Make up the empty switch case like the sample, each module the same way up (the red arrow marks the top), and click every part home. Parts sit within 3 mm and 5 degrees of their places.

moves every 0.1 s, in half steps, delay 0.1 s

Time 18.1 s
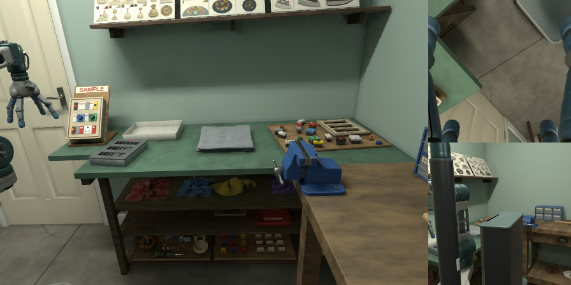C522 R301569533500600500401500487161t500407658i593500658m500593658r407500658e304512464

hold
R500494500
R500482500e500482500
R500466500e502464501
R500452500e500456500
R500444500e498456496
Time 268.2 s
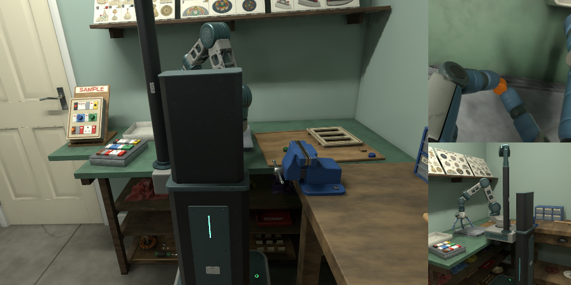C522 R458605589501600500562500579009t500487656i598500656m500514656r403500656e499498547

R379500473499486502500
R378500470502486501500
R378500468502486501500
R381500465499486502500
R384500460499486502500
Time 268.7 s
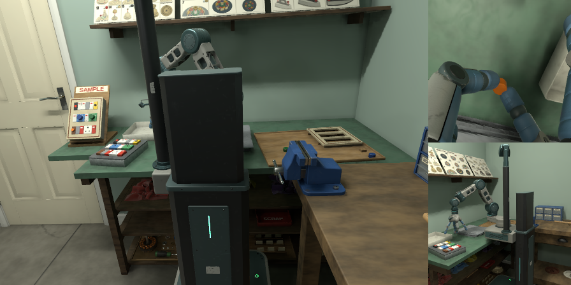C522 R425605581501600499551500586009t500487656i598500656m500514656r403500656e478503550

R386500454500486500500
R386500449502486501500
R388500446501484503500
R388500442501484503500
R390500438499486502500
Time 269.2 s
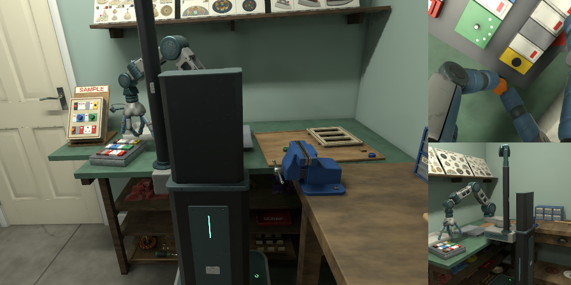C522 R397605568501600500539500592009t500487656i598500656m500514656r403500656e460507548

R391500436500486500500
R393498437502486501500
R396500439501486503500
R405502444501488503500e427540474
R429516459499490502500
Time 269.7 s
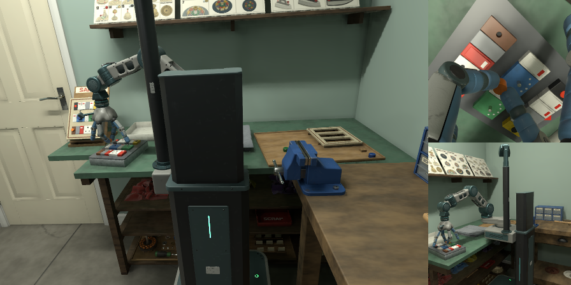C522 R366605550501600500526500597009t500487656i598500656m500514656r403500656e433517540

R459526476499492502500
R483522490
R495512497
hold
hold
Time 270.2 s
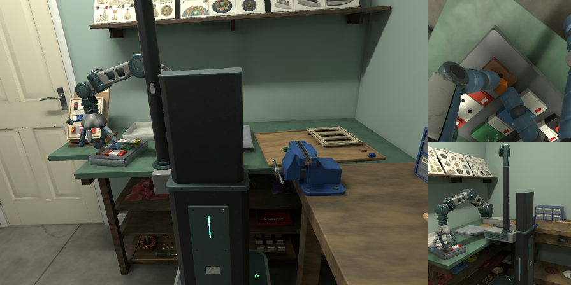C522 R360610546500600499523501597009t500487656i598500656m500514656r403500656e428522539

hold
hold
hold
R500506500501500498500
R500512500
R498514499
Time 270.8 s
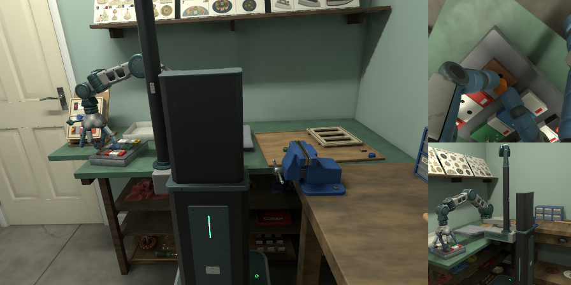C522 R360611546501600500523500597009t500487656i598500656m500514656r403500656e427522538

R500514500
R500512500t500522486m500463472
R500510500
hold
hold
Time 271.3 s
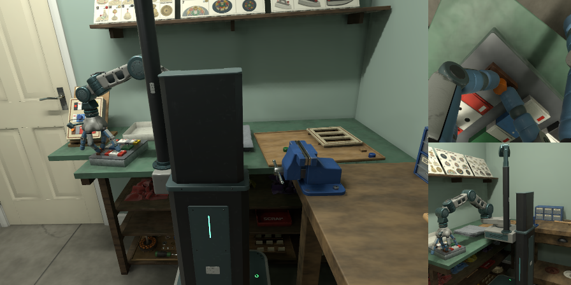C522 R360614546501600500523500597009t500486656i598500656m500514656r403500656e426523538

hold
Rt500512494m500480488
Rt500501500m500501500
Rt500498500m500502500
Rt500496500m500504500
Rt500497499
hold
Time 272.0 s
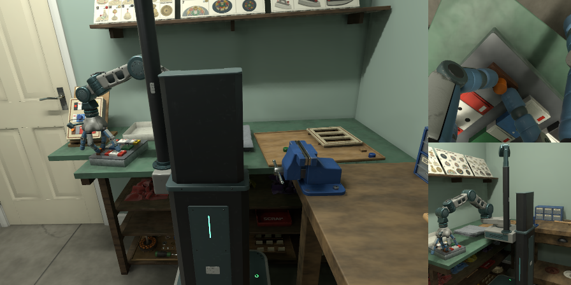C522 R360614546501600500523500597016t500483656i598500656m500517656r403500656e426523538

hold
hold
R502490501
R501472503
R504468514t500498501i512500493m500502501r488500493
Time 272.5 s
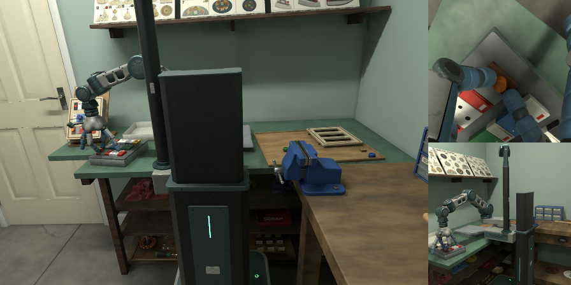C522 R360612546501600500523500597018t500482656i598500656m500519656r403500656e426523538

R507482527i515500491r483500490
R508500530t500497502i518500489m500502501r482500489
R504512516t500498501i513500491m500502501r484500489
R501516503i511500491r489500492
R500518500t500499500i508500493r493500494
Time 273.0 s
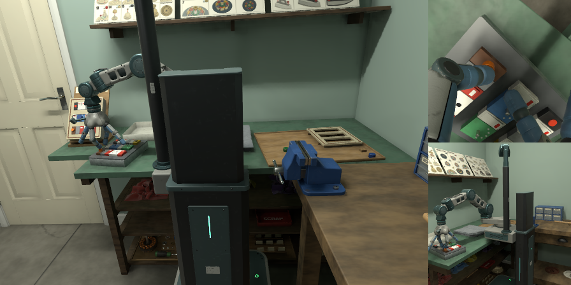C522 R361610551501600500523500597023t500479657i617500644m500521657r382500643e428522541

R502520501t500498501
R501518503t500497502r498500498
R501516503t500496503
Rt500495503
Rt500494503
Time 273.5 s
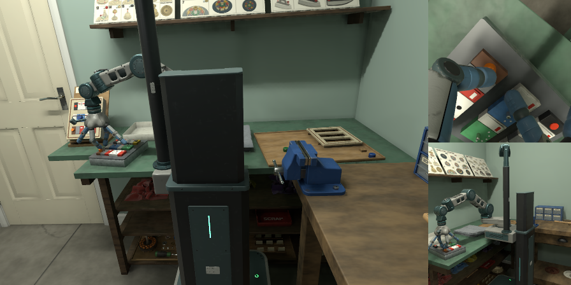C522 R361611551500600499522501597021t500481656i623500638m500521658r377500639e428522541

R502506504t500487503m500506500
R504490505t500485504r499500499
R523478511501504498500t500486503
R556474528501510498500t500495501
R587482546501514498500t500503499
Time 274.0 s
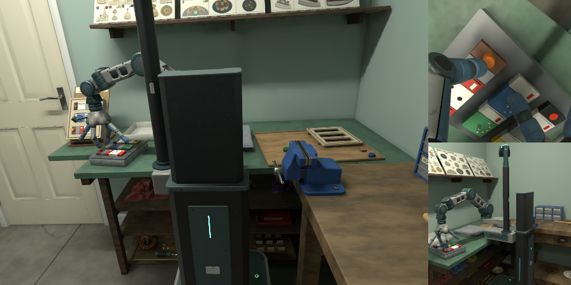C522 R364608553501600499525501597041t500467659i623500638m500527658r376500638e430520541

R602492555500516500500t500506499
R608498556500516500500t500505499
R610498557500516500500
R610498557501516498500
R610500557501516498500
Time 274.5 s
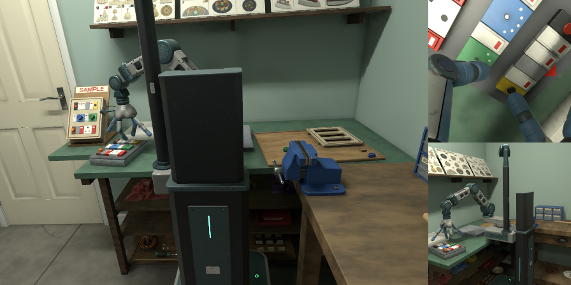C522 R396606570500600500540500592036t500472658i624500638m500527658r376500638e456509548

R612500554498518499500e582484518
R612500550498518499500
R617498545500516500500
R617500538501516498500
R619500535499516497500
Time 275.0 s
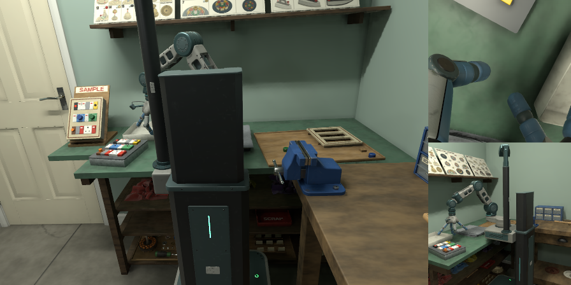C522 R427606583500600500554500584036t500472658i624500638m500527658r376500638e479503551

R621500531498516499500
R621500527500518500500
R621500522501518498500
R622500521499516497500
R622500518498516499500
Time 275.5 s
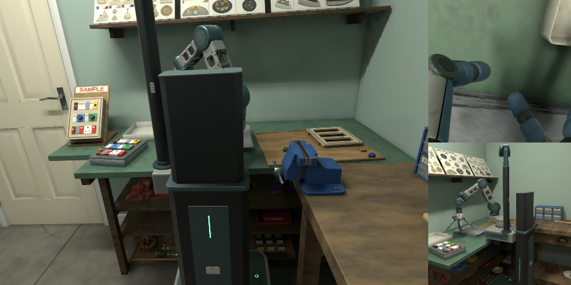C522 R456606590500600500566500575036t500472658i624500638m500527658r376500638e495499549

R623498512500516500500
R624498510501518498500
R623500507501518498500
R623502504500516500500
R625500501500516500500e559500474
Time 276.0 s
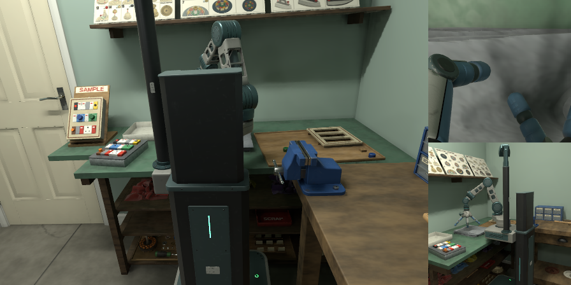C522 R490606593500600500577500564036t500472658i624500638m500527658r376500638e513496543

R625500497498518499500e556502475
R624500494498518499500
R622500493501516498500
R623500488501516498500
R623500484500518500500
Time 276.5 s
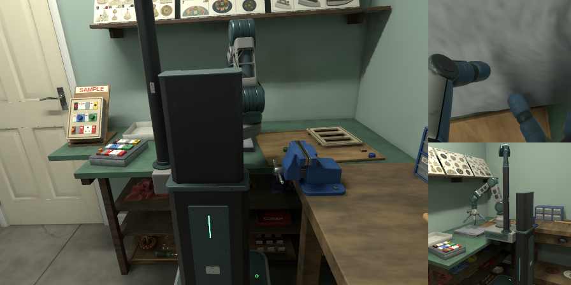C522 R527606591500600500587500550036t500472658i624500638m500527658r376500638e531496535

R622500481500518500500
R622500478499516497500
R621500476499516497500
R619500470500516500500
R620500466500518500500e550510478
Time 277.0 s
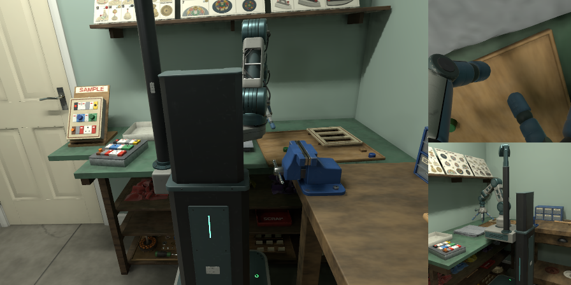C522 R561606585499600500593501536036t500472658i624500638m500527658r376500638e543498531

R617500462501518498500
R615500458501516498500
R615500458501516498500
R615500454501518498500
R612500447501518498500
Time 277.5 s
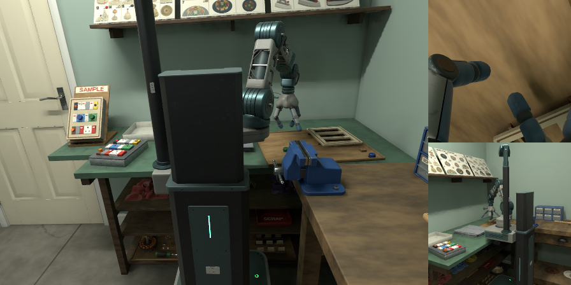C522 R593606574500600500598500520036t500472658i624500638m500527658r376500638e556501526

R609500444500516500500
R607500440498516499500
R604500433499516497500
R598500428501516498500e549524464
R597500422501518498500
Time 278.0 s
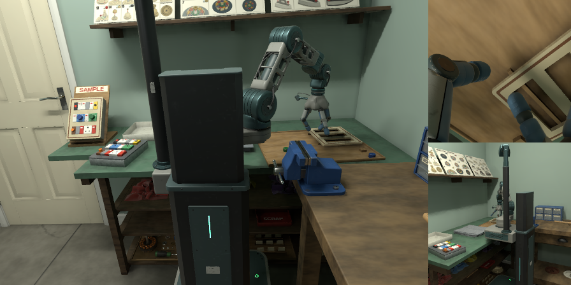C522 R619606559500600500600500507036t500472658i624500638m500527658r376500638e567505522

R596502419500518500500
R592502422500516500500
R593500420499516497500
R594500418499518497500
R595500421501518498500
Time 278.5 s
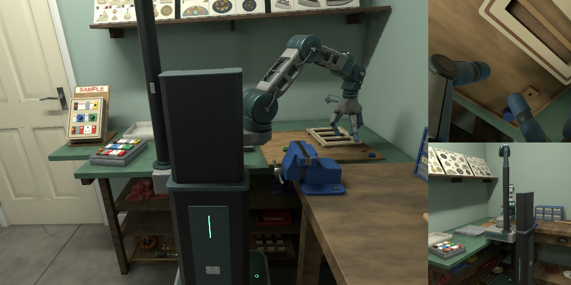C522 R645606537500600500600500491036t500472658i624500638m500527658r376500638e581513512

R590512425501516498500
R580530431499516497500
R558544453498512499500
R529554478
R509546496
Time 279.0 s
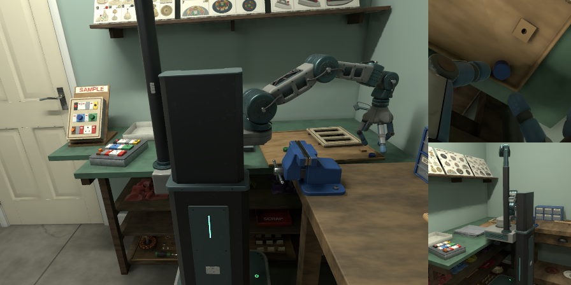C522 R665614520499600500597501477036t500472658i624500638m500527658r376500638e596530506

R501526503
hold
R499502502
hold
hold
R500516500
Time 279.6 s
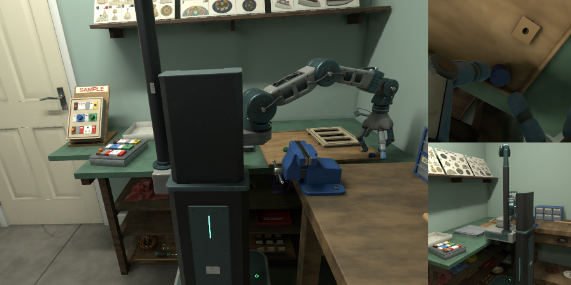C522 R665619519500600500597500477036t500472658i624500638m500527658r376500638e597534506

R500530500
R500530500
R500520500
R500510500
R500504500
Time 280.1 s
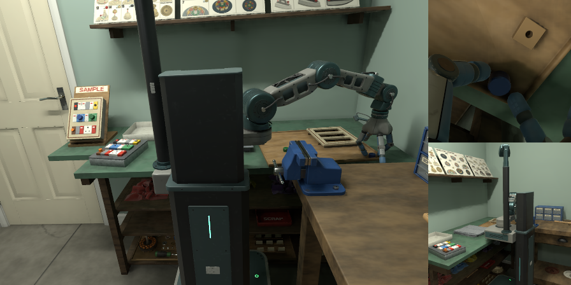C522 R665625519500600500597500477036t500472658i624500638m500527658r376500638e599537506

hold
hold
Rt500506500m500495500
hold
Rt500506500m500495500
Rt500505500m500495500
